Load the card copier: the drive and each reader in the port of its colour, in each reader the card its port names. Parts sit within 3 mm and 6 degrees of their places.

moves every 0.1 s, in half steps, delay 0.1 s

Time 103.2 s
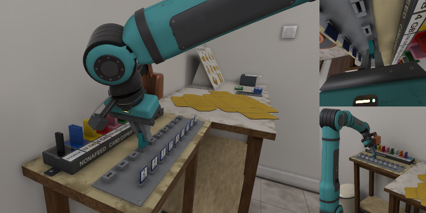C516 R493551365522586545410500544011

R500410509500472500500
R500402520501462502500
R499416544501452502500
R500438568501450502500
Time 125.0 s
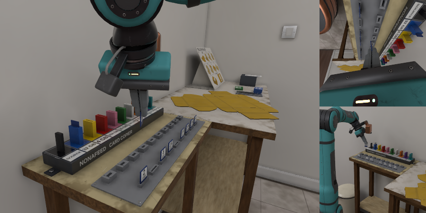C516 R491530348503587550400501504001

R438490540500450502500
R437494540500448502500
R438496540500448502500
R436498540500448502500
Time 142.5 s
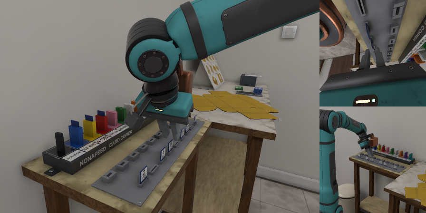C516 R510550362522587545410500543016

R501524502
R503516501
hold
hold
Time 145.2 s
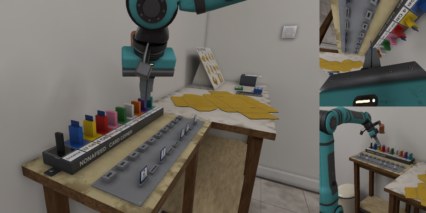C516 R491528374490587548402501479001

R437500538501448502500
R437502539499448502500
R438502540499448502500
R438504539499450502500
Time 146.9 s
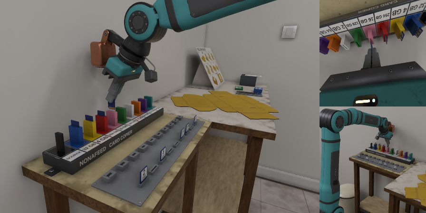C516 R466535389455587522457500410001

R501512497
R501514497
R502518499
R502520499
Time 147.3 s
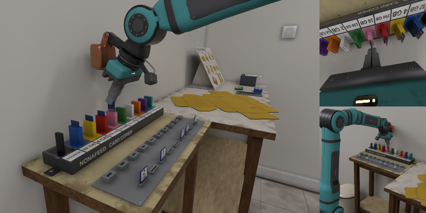C516 R466537389455587522456500410001

R502526499
R502526499
R502524499
hold
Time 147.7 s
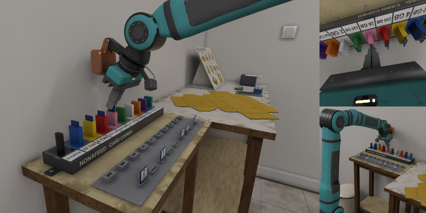C516 R466541389455587522456500410001

R502504499
R502500499
R502498499
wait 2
R502498499500500500515
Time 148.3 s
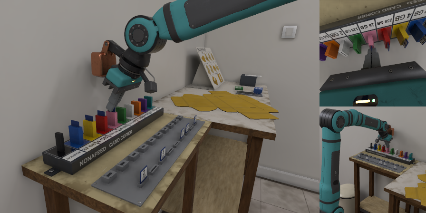C516 R466542389455587522456500410001

hold
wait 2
R502496499
R502488499
R502478499
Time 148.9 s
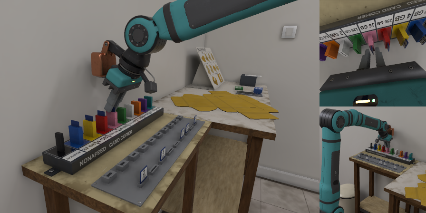C516 R466542389455587522456500410016

R502464499500506500500
R504456500500514500500
R513462500500526500500
R526472502500538500500
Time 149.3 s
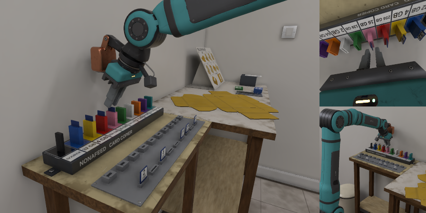C516 R466538389456587523454500411016

R543482503500546500500
R559486503500550500500
R572488503500550500500
R581490504500550500500
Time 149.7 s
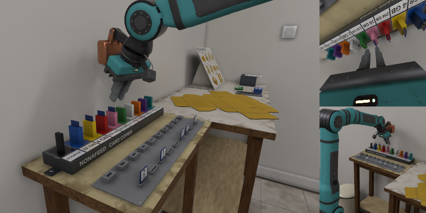C516 R472534389462587532435500424016

R583490504500550500500
R584492504500552500500
R584492505501552498500
R584494506501552498500
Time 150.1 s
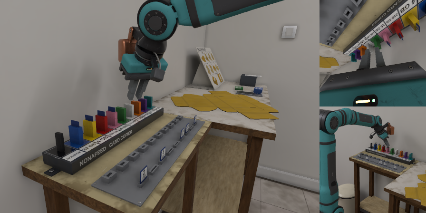C516 R485533390473587542416499446016

R584498504501550498500
R583498504501550498500
R584502503501550498500
R584506505501550498500
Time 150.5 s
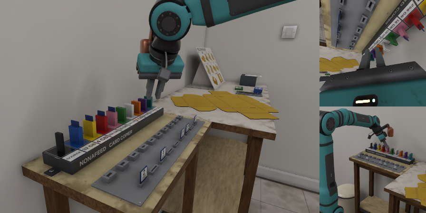C516 R499532391486587548404499473016

R585518505500550498500
R584532505498550498500
R580548503498552498500
R572558503500552498500
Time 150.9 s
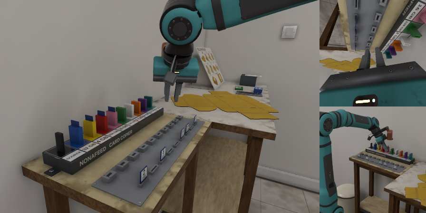C516 R512535392500587550400500501016

R558564503500552498500
R543564503500548500500
R527550500500542498500
R515532500500532500500
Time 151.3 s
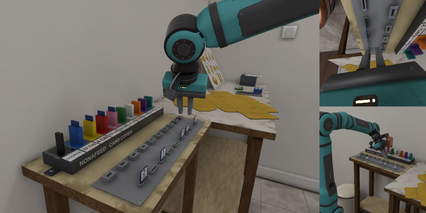C516 R523545392515587547405500530016

R506514498499520498500
R504504498
hold
hold
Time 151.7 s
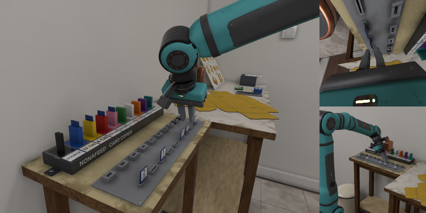C516 R524549392522587545410500544016

R504506498
R504516498
R504524498
R504526498
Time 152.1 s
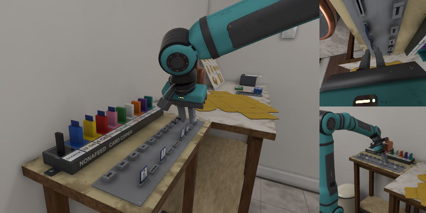C516 R525551392522587544410501544016

R502518499
hold
hold
hold
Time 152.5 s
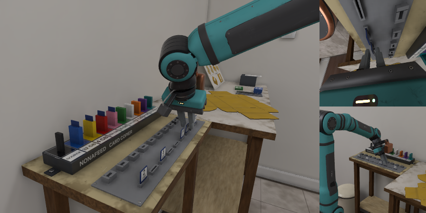C516 R525554392522587544410501544016

R502498499501500502484
hold
hold
R502498499500500500500
R502496499
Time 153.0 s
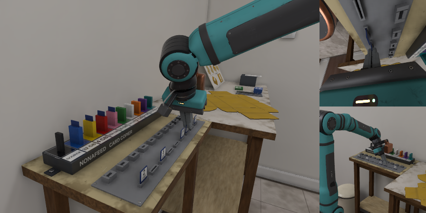C516 R525554392522587545410500544001

R502490499
R502478499
R500456500500494500500
R497434499500486500500
R489414501500472500500
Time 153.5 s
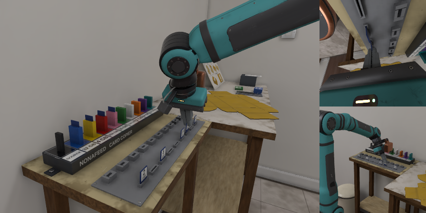C516 R525552392522587545410500544001

R481404502500462500500
R464404506500454500500
R449414507500450500500
R434438510501450502500
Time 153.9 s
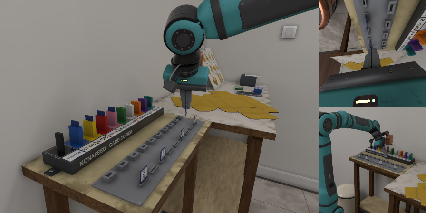C516 R522537392513587548403501526001

R429460510500450502500
R425480509500450502500
R422488510500450502500
R422494510500450502500
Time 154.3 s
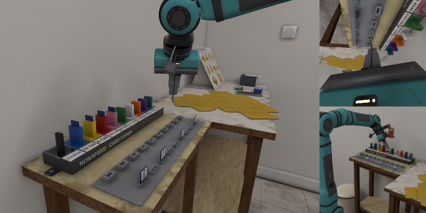C516 R510529394499587549400500498001

R423496511500450502500
R423498509500448502500
R424498508501448502500
R422500508501448503500
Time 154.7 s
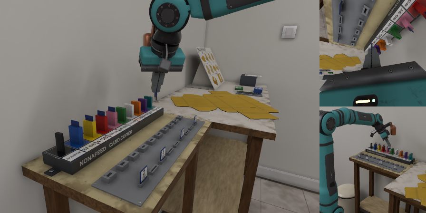C516 R497528396485587547405500469001

R423502509501450503500
R423504511499450502500
R424506511499450502500
R431508508499450502500
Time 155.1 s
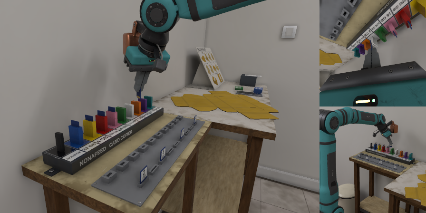C516 R484529397472587541418500443001

R441512506502450501500
R456520503501450501500
R472528502500450503500
R486528501498458501500
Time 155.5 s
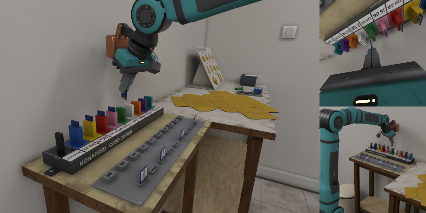C516 R473531398462587531438501422001

R494522502498468501500
R500510500501482502500
hold
hold
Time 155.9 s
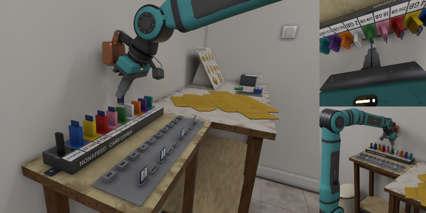C516 R471535399456587522455500411001

hold
hold
R499504498
R499508498
R499512498
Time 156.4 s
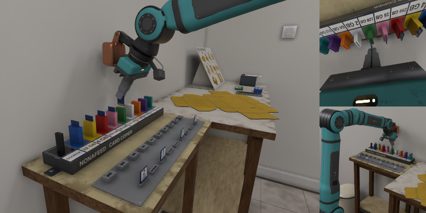C516 R471535399455586522456500410001

R502514499
R502516499
R502520499499498498500
R502528499
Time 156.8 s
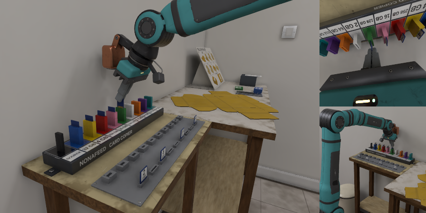C516 R471538399455586522456500410001

R502528499
R502524499
hold
R500504500
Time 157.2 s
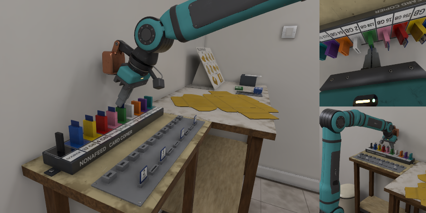C516 R471542399455587522457500410001

R500500500
hold
hold
R502500499500500500515
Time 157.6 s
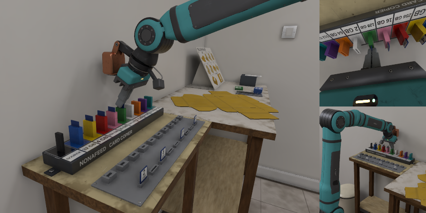C516 R471542399455587522457500410001

hold
hold
R502496499
R502494499
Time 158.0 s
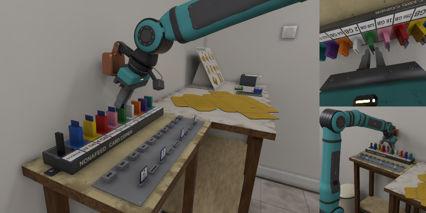C516 R471542399455587522457500410016

R500486500
R502476499500502500500
R501464497501506502500
R504458494501514502500
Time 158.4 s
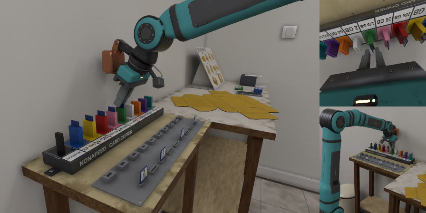C516 R471540399456587522456500410016

R507462483500526500500
R512472471500538500500
R519482452500546500500
R524486434500550500500
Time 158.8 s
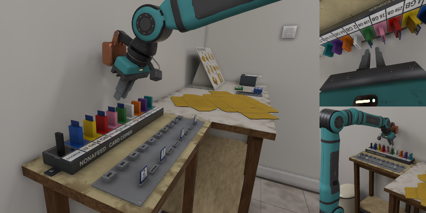C516 R472535396459587528443500418016

R532488419500552500500
R535488412500552500500
R538490408500550500500
R537492408500550500500
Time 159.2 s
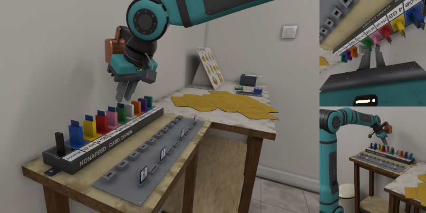C516 R477533383469587539422500438016

R537494406500550500500
R537496405500550500500
R537496406498550499500
R535500406498550499500
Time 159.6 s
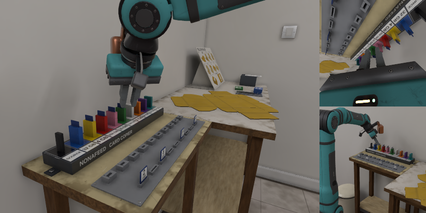C516 R483532367480586547407499462016

R536502407499552497500
R538506405499552498500
R538518406498550498500
R536532406498550498500
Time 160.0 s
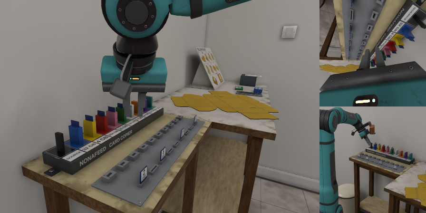C516 R488533352495586550400500491016

R535548412498550498500
R531560420498552498500
R527566435498552498500
R521564452498550498500
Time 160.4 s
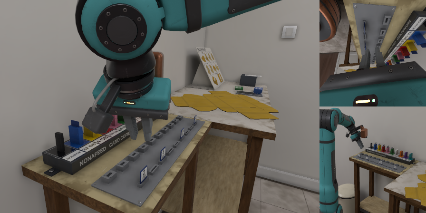C516 R494541338509586550402499520016

R513550470500542498500
R508532485499532498500
R505514496500520500500
hold
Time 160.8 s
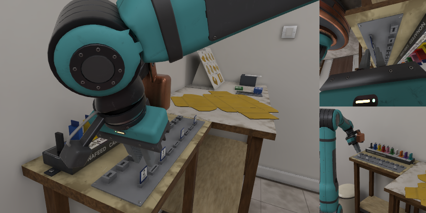C516 R496549332521586546409500542016

R503500501
hold
hold
R501508502
R501516502
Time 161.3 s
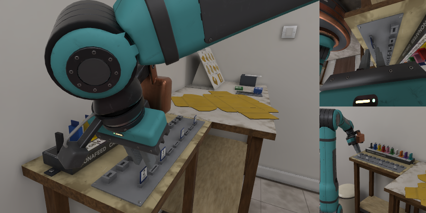C516 R496549332522586546410500544016

R501526502
R501526502
R501518502498500501500
hold
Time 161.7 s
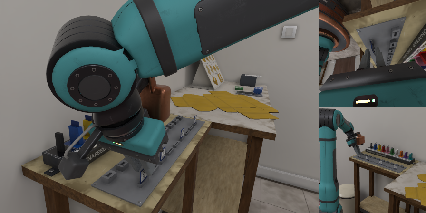C516 R495554333522586546410500544016

hold
hold
R503496501500500500484
hold
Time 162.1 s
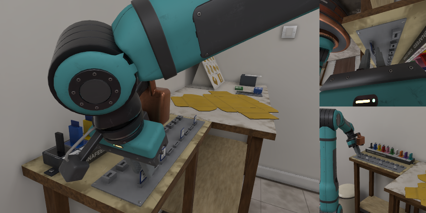C516 R495554333522587545410500544016

hold
R503498501
hold
R503490501
R503478501500498500500
R501454502500494500500
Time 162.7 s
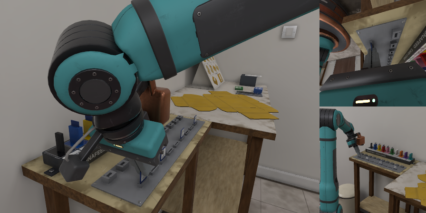C516 R495554333522587545410500544001

R500432504500486500500
R498412514500474500500
R494404531500462500500
R488406555500454500500
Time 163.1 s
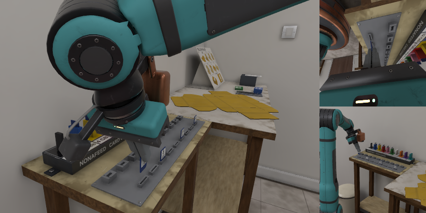C516 R495545333519587546407500538001

R484414575501450502500
R478438595501448502500
R476460607500448502500
R475478612500450500500
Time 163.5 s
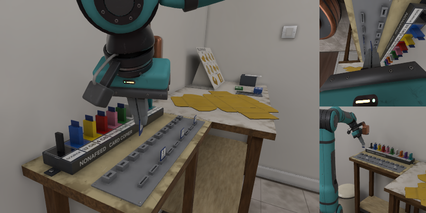C516 R492531344506587549401500512001

R473488613500450502500
R475492613500450502500
R475494614502448502500
R474498615502450502500
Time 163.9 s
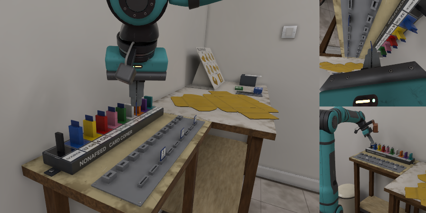C516 R488529362492587548401500483001

R473498615501450502500
R473502613501450503500
R473502614501448503500
R473504612501448503500
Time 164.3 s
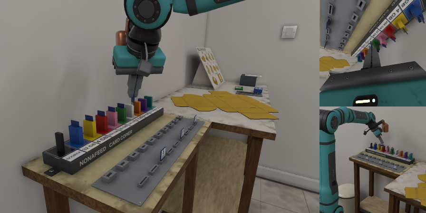C516 R483528381478587544410500455001

R474506610501450503500
R478508602502450501500
R479510589502450501500
R485518566501450501500
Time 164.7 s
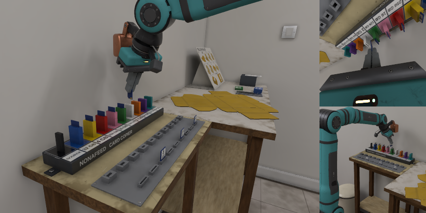C516 R479530399466587536427500431001

R490526542500452503500
R496530521501458502500
R498524508500468500500
R501512502500480500500
